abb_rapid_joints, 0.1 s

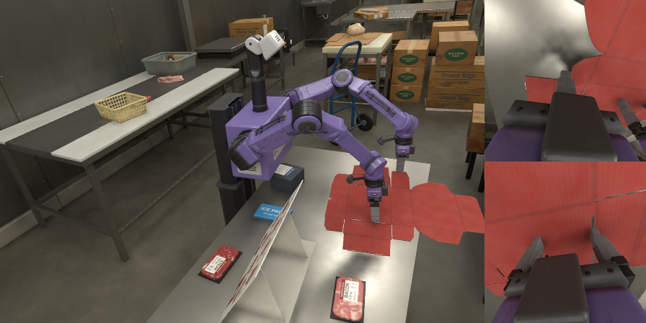R joints 129 3 25 95 -27 -44 51, 530 -103 16, 11 1 -99, 7 -100 0, 93. L joints 114 20 44 72 -30 -75 58, 603 164 56, 1 -5 -100, 7 -100 5, 0. Torso joints 676. Base. Camera 570 -1236 883, -40 77 -49, 91 40 -12
T_ROB_R: MoveAbsJ [128.7,3.2,25.4,94.6,-27.1,-43.8,51.3], vmax, fine, tool0;
T_ROB_R: g_MoveTo 93.5;
T_ROB_L: MoveAbsJ [114.1,20.3,43.7,72.0,-30.2,-75.2,58.3], vmax, fine, tool0;
T_ROB_L: g_MoveTo 0.0;
Set_torso [675.5];
Set_base [0.0,0.0,0.0];

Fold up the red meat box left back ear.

T_ROB_R: MoveAbsJ [127.3,2.6,25.0,93.9,-27.6,-42.9,51.2], vmax, fine, tool0;
T_ROB_R: g_MoveTo 94.0;
T_ROB_L: MoveAbsJ [113.8,19.0,47.5,70.0,-27.3,-76.3,58.9], vmax, fine, tool0;
Set_torso [674.0];
